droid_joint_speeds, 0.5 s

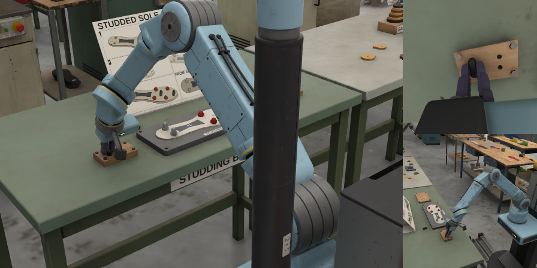R joints 5 45 12 93 -35 24 21, 698 28 913, 40 -1 -91, -1 -100 1, 10. Torso joints 529. Base. Camera -486 617 1608, 71 -54 -45, -61 -79 -3

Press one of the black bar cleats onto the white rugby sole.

[0.19, -0.12, 0.14, -0.02, 0.03, 0.18, -0.23, 1.00, 0.000, 0.000, 0.000, 0.000]
